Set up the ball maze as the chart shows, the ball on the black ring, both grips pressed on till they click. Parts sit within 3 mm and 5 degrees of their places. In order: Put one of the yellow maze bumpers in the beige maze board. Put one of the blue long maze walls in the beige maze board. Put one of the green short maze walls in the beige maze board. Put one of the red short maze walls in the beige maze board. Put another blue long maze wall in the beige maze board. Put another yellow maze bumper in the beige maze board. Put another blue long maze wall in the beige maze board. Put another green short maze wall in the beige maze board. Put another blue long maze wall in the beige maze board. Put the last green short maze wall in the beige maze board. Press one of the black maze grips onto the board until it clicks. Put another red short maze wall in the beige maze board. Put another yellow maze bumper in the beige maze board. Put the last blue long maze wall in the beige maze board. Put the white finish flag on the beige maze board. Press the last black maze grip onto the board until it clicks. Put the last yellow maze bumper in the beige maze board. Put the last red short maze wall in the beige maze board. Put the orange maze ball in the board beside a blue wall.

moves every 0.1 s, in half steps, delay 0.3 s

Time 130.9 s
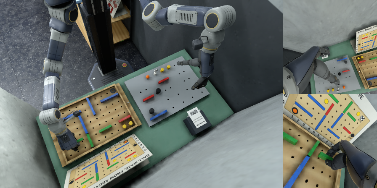C567 R433740269500600500550500413009t515534624i524557626m507558625r490543556l478542551e397703364 L560643327460591510441466573096t515512623i521394624m504394625r487393622l472396602e527630392

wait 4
R504498506
hold
hold
R501496503
hold
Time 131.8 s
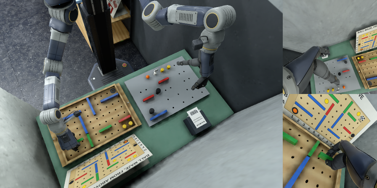C567 R433741269500600500550500413009t515534624i524557626m507558625r490543556l478542551e397703364 L560643327460591510441466573096t515512623i521394624m504394625r487393622l472396602e527630392

R501498503
R499510502500504496500
R499524502500508491500
R499524502499506493500
R499516502
R501512503
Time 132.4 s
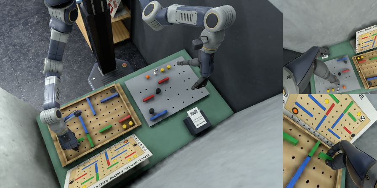C567 R433742269502600500548499412009t515534624i524557626m507558625r490543556l478542551e398704365 L560643327460591510441466573096t515512623i521394624m504394625r487393622l472396602e527630392

R501514503
hold
hold
R500498504
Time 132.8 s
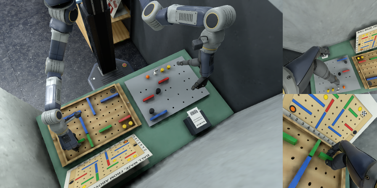C567 R433747269504600499547497412009t515534624i524557626m507558625r490543556l478542551e398705366 L560643327460591510441466573096t515512623i521394624m504394625r487393622l472396602e527630392

hold
Rt503516495i498490496m499494497
R501500503t501506499i499496499m500497499
R501502503t500499500i500501500m500501500
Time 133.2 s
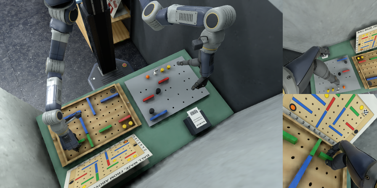C567 R433748269504600499546497412009t515534624i524557626m507558625r490543556l478542551e398705367 L560643327460591510441466573096t515512623i521394624m504394625r487393622l472396602e527630392

Rt500498500i500502500m500502500
Rt500497500i500503500m500504500
R501490503t500497500i500504500m500504500
R501482503t500490500i499513499m500511500r500499502l500500502
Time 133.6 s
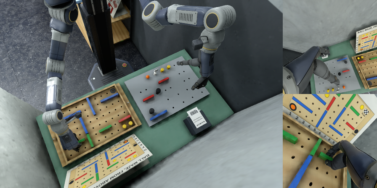C567 R433748269504600499546497411012t515532625i524558627m507559625r490543556l478542551e399705367 L560643327460591510441466573096t515512623i521394624m504394625r487393622l472396602e527630392

R504468506t500486500i499515499m500515500r500498506l501498505
R511454510500498500500t500489500i500514499r500498504l500498503
R529450523500492500500r500497504l501498505e492494494
R548452538500486500500r500499505l500499504
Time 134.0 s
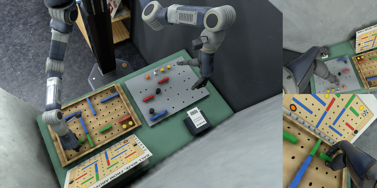C567 R433746269504600499547498412026t515526625i524566626m507567625r490542557l478542552e398705366 L560643327460591510441466573096t515512623i521394624m504394625r487393622l472396602e527630392

R568462552500482500500
R580470560500478500500
R586478562502476501500r500500502l501500501
R587484565502478501500r500500501
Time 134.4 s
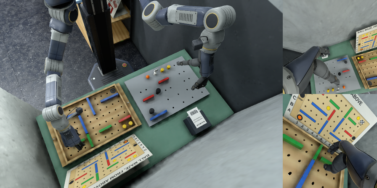C567 R441736275504600499553497415045t515517625i524577625m507577625r490540563l478539558e398706367 L560643327460591510442466573096t515512623i521394624m504394625r487393622l472396602e527630392

R587490565500478500500e517506501
R585494564500476500500e516504499
R587494565500476500500e520502496
R587496565500478500500
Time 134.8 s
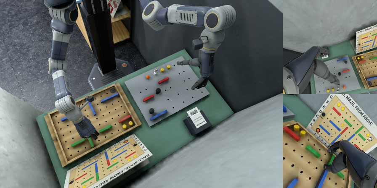C567 R460732288504600500566498425045t515517625i524577625m507577625r490540566l479539559e401708369 L560643327460591510441466573096t515512623i521394624m504394625r487393622l472396602e527630392

R587498565499478502500
R587500565501476503500
R587498565500476500500
R585498564500478500500
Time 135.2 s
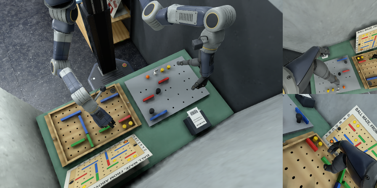C567 R478731302503600500578498438045t515517625i524577625m507577625r490540566l479539559e406709368 L560643327460591510441466573096t515512623i521394624m504394625r487393622l472396602e527630392

R585498564500478500500e533490478
R586498562500476500500e534486474
R585500564500476500500e542486478
R587498565500478500500e548486478
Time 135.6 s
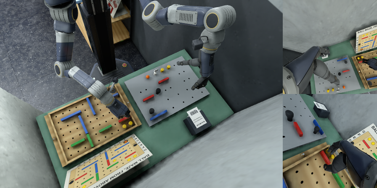C567 R497731316502600501588499453045t515517625i524577625m507577625r490540566l479539559e413708365 L560643327460591510441466573096t515512623i521394624m504394625r487393622l472396602e527630392

R587498565498478499500e551484480
R585500564498478499500
R585502564500478500500
R585500564500478500500
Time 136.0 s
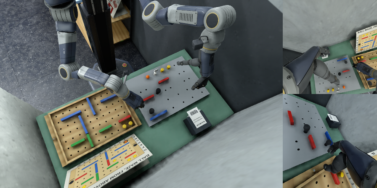C567 R516731329501600501595500469045t515517625i524577625m507577625r490540566l479539559e423705360 L560643327460591510441466573096t515512623i521394624m504394625r487393622l472396602e527630392

R583502563498478499500
R579504562498478499500
R567504551500482500500
R550506539500486500500e545478499
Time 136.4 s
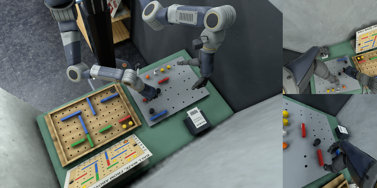C567 R535732343500600501599500486045t515517625i524577625m507577625r490540566l479539559e437701358 L560643327460591510441466573096t515512623i521394624m504394625r487393622l472396602e527630392

R532510526499490497500
R516510514
R504508506
R499504502500500500500
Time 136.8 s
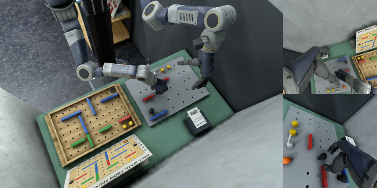C567 R549733353499600500600501499045t515517625i524577625m507577625r490540566l479539559e447697358 L561643327460591510441466573096t515512623i521394624m504394625r487393622l472396602e527630392

hold
hold
hold
hold
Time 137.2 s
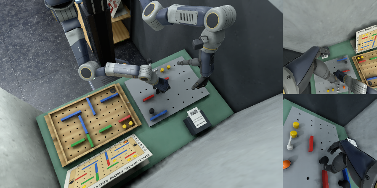C567 R550735354500600500600500500045t515517625i524577625m507577625r490540566l479539559e448697358 L560643327460591510442466573096t515512623i521394624m504394625r487393622l472396602e527630392

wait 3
R497500501
hold
R497500501
hold
hold
R498514504t500504500i500497500m500497500
R498528504t500506500i500495500m500495500
R498530504i500495500m500495500
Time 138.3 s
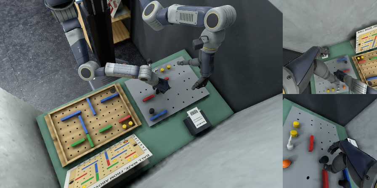C567 R550735354500600500600500500045t515517625i524577625m507577625r490540566l479539559e447697358 L560643327460591510442466573096t515512623i521394624m504394625r487393622l472396602e527630392

R499522502t500506500i500495500m500495500
R499514502t500505500i500495500m500495500
R499506502t500505500i500495500m500495500
Rt500505500i500495500m500495500
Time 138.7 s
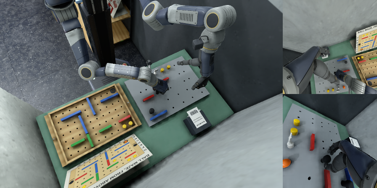C567 R550741354500600500600500500035t515522625i524572625m507572625r490540566l479539559e447699360 L560643327460591510442466573096t515512623i521394624m504394625r487393622l472396602e527630392

R497500501t500500499i500495500m499500500
Ri500495500m500501500
Rt500508498i500498499m500497499
Rt501517496i499495498m500492497r500501498l500500498
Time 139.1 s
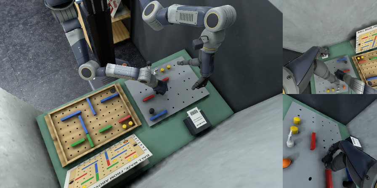C567 R550742354500600500600500500027t515525625i524567625m507568626r490540566l479539559e447699360 L560643327460591510442466573096t515512623i521394624m504394625r487393622l472396602e527630392

R499494502t501516497i499496499m500493498r500500497
R499486502t502516496i499494498m500492497l501500497
R499474502t502517496i499492498m500491497r500500497
R496466500t502518495i498491497r500500497l501501497
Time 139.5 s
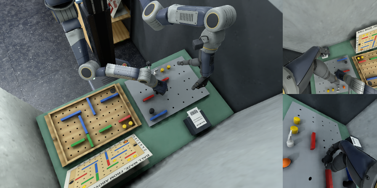C567 R550742354500600500600500500025t515527624i524566625m506568625r490540565l479539558e447699360 L560643327460591510442466573096t515512623i521394624m504394625r487393622l472396602e527630392

R483460494t502519495m499490497
R466458488r500500497l500500498
R446466479l500500498e458502485
R427476472t502520494i499491497m500490496r500501497l500500498e443510489
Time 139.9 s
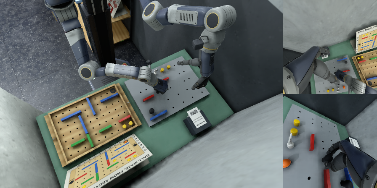C567 R549737354500600500600500500025t515527624i524566625m507568625r490540561l479540555e446698359 L560643327460591510442466573096t515512623i521394624m504394625r487393622l472396602e527630392

R412486465t502522493i499489497m500489496l500501498e435518498
R407492463t502524492i499488497m500488495e431522505
R405498462t502525492r499501499l500501499e431520510
R405500462m500487495r499501499e434518513
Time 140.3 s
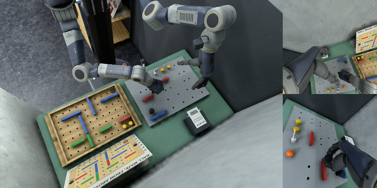C567 R536730348500600500600500499024t515527624i523566625m506567625r491540558l479540553e434701357 L560643327460591510442466573096t515512623i521394624m504394625r487393622l472396602e527630392

R407502463i498488496l500501499
R412506465
R430510471r500501499
R448510480
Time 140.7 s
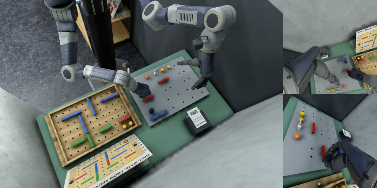C567 R516730339501600500600499499024t515527624i524565625m506567625r490542557l479541552e419706361 L560643327460591510442466573096t515512623i521394624m504394625r487393622l472396602e527630392

R469512490
R486514496
R497510501
R499504502499500502500
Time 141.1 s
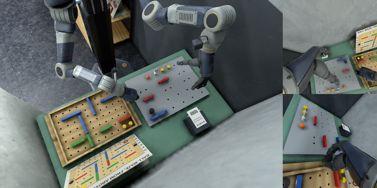C567 R502732333501600500600499500024t515527625i524565625m507567625r490542556l478542551e412708365 L560643327460591510442466573096t515512623i521394624m504394625r487393622l472396602e527630392

hold
hold
hold
hold
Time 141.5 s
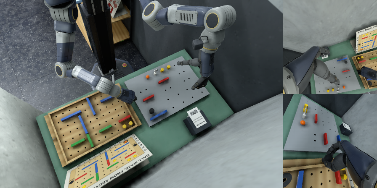C567 R501734333500600500600500500024t515527625i524565625m507567625r490542556l478542551e412709366 L560643327460591510442466573096t515512623i521394624m504394625r487393622l472396602e527630392

hold
hold
R501500503
hold
R501498503
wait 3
R499512502501500498500
R499524502
R499524502
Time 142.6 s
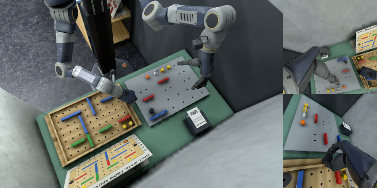C567 R501734333500600500600500500024t515527625i524565625m507567625r490542556l478542551e412709366 L560643327460591510441466573096t515512623i521394624m504394625r487393622l472396602e527630392

R499518502
R499514502
R499514502
hold
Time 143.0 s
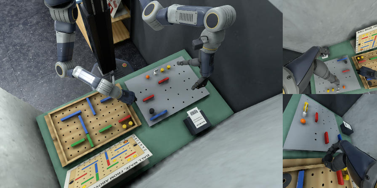C567 R501738333500600500600500500024t515527625i524565625m507567625r490542556l478542551e412710368 L560643327460591510441466573096t515512623i521394624m504394625r487393622l472396602e527630392

R500502504
hold
hold
R499508502
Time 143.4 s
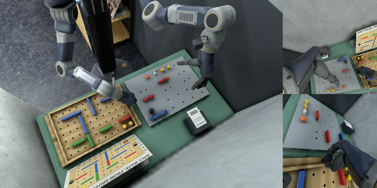C567 R501741333500600500600500500024t515527625i524565625m507567625r490542556l478542551e412711369 L560643327460591510441466573096t515512623i521394624m504394625r487393622l472396602e527630392

R499516502
R499520502
R499526502e496502503
R499530502
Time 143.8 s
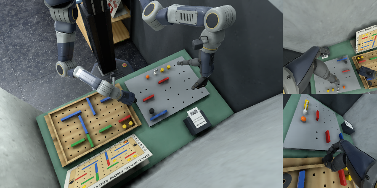C567 R501742333500600500600500500024t515527624i524565625m507567625r490542556l478542551e412711370 L560643327460591510441466573096t515512623i521394624m504394625r487393622l472396602e527630392

R499530502
R499530502
hold
R497516501
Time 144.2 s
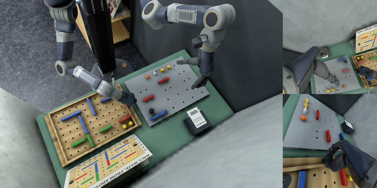C567 R501743333502600499600498500024t515527624i524564625m507566624r490542556l478542551e411711370 L560642328460591510441466574096t515512623i521394624m504394625r487393622l472396602e527630392

R497504501
R497498501
R497492501
R496492503
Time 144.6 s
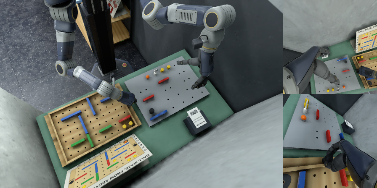C567 R501743333501600500600499500024t515526625i524564624m507566624r490542556l478542551e412711369 L560643327460591510441466573096t515512623i521394624m504394625r487393622l472396602e527630392

R499492502
hold
hold
R499496502t501520494i499492498m499491497
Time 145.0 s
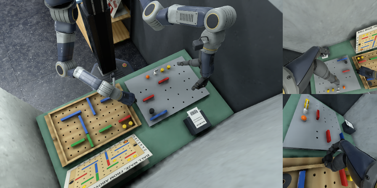C567 R501743333500600500600500500024t515527625i524565625m507567625r490542556l478542551e412711369 L560643327460591510441466573096t515512623i521394624m504394625r487393622l472396602e527630392

R499500502t500507498i500497499m500497499
R499502502t500499500i500501500m500501500
Rt500498500i500502500m500502500
Rt500497500i500503500m500503500
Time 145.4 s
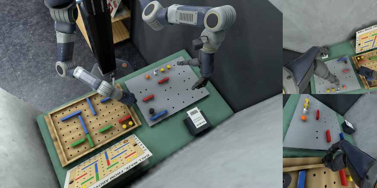C567 R501743333501600500600499500025t515526625i524565625m506567625r490542556l478542551e412711370 L560643327460591510441466573096t515512623i521394624m504394625r487393622l472396602e527630392

R499498502t500496500i500504500m500504500
R499490502t500493500i499508500m500507500r500500503l500498504
R500482504t500495499i499506500m500504500r500499504l500499503
R502468505t500498499r500498507l501498506
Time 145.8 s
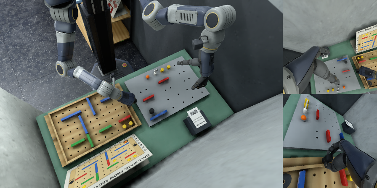C567 R501743333500600500600500500031t515523625i524568625m506570625r490542556l478542551e412711369 L560643327460591510442466573096t515512623i521394624m504394625r487393622l472396602e527630392

R509456509500504500500r500500504l501499504
R529456523500516500500t500501500r500500504l500500503
R550464539500526500500r500500502l500500502
R565480550500532500500r500500502l500500502
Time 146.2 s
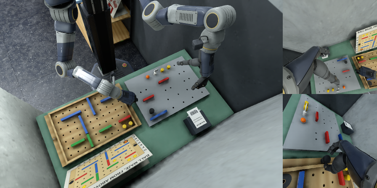C567 R502736333500600500600500498040t515519624i523574625m506574625r490541562l479539557e412710367 L560643327460591510441466573096t515512623i521394624m504394625r487393622l472396602e527630392

R572492554500534500500r500500502e546500495
R574498555500536500500r500500501e552496493
R574498555498538499500r500499501
R573500556498538499500
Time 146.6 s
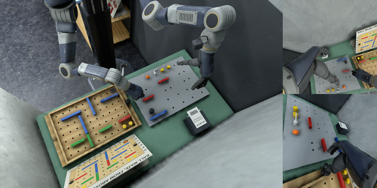C567 R515732343500600501597500476040t515520624i523574625m506574625r490541565l478539559e420710366 L560643327460591510442466573096t515512623i521394624m504394625r487393622l472396602e527630392

R574498555500538500500
R572500554500536500500
R572502554499536497500
R572502554499538497500e587472512
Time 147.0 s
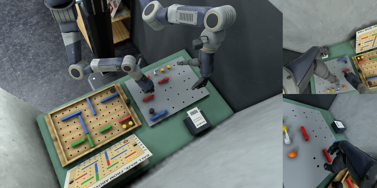C567 R531732354499600500586501450040t515520624i523574625m506574625r490540566l478539559e435708366 L560643327460591510441466573096t515512623i521394624m504394625r487393622l472396602e527630392

R571506556500538500500e593466517
R572510554500536500500e594464531
R568516552500534500500e589466542
R557524544501528498500e571470542
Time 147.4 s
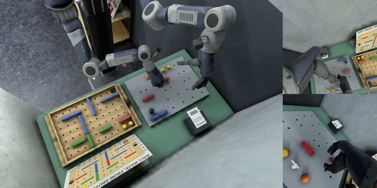C567 R547733366500600500569500428040t515520624i523574625m506574625r490540566l478539559e455702369 L560643327460591510441466573096t515512623i521394624m504394625r487393622l472396602e527630392

R540530532499522497500
R521526517499512497500
R506520507500504500500
R499510502
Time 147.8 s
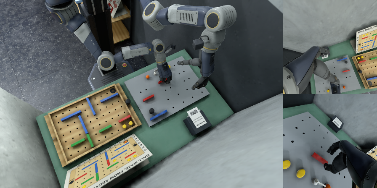C567 R560738375500600500552500414040t515520624i523574625m506574625r490540566l478539559e470696378 L561643327460591510441466573096t515512623i521394624m504394625r487393622l472396602e527630392

R497504501
hold
R497500501
hold
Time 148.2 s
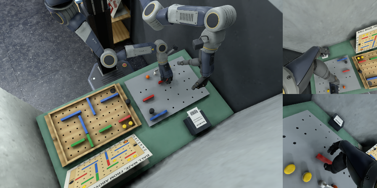C567 R561741376499600500550501413040t515520624i523574625m506574625r490540566l478539559e471696379 L560643327460591510442466573096t515512623i521394624m504394625r487393622l472396602e527630392

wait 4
R496498500
hold
hold
hold
R498510499t500504500i500496500m500496500
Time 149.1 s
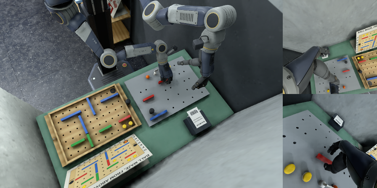C567 R561741376499600500550500414040t515520624i523574625m506574625r490540566l478539559e471696379 L561643327460591510442466573096t515512623i521394624m504394625r487393622l472396602e527630392

R498522499499500497500
R497524501t500504500i500496500m500496500
R497520501t500503500i500496500m500496500
R497514501t500503500i500496500m500496500
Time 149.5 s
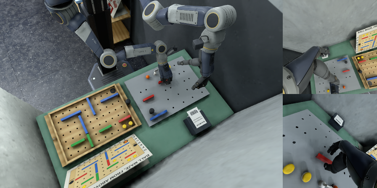C567 R561744376500600500550500414035t515522624i523572625m506571625r490540566l478539559e471697380 L561643327460591510442466573096t515512623i521394624m504394625r487393622l472396602e527630392

R497512501t500503500i500496500m500496500
R497508501t500503500i500496500m500496500
R499504502t500503500i500496500m500496500
Rt500504500i500496500m500496500
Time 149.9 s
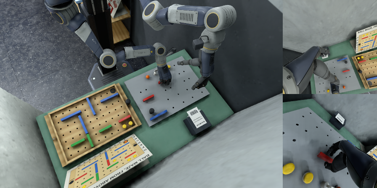C567 R561748375500600500550500414027t515525624i523567625m506567625r490540566l478539559e470698380 L561643327460591510442466573096t515512623i521394624m504394625r487393622l472396602e527630392

Ri500496500m500495500
R497498501t499504500i500496500m500496500
Rt499504500i500496500m500495500
Ri500496500m500495500
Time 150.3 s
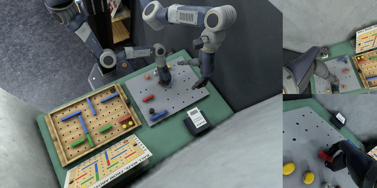C567 R561748376500600500550500414018t516529624i523562625m506562625r490540566l478539559e470698380 L561643327460591510442466573096t515512623i521394624m504394625r487393622l472396602e527630392

Rt500504500i500496500m500495500
Rt500499500m500501500
R497498501t501507498i500498499m500497498
R497494501t501515496i499495498m499494497r500500497l501500498
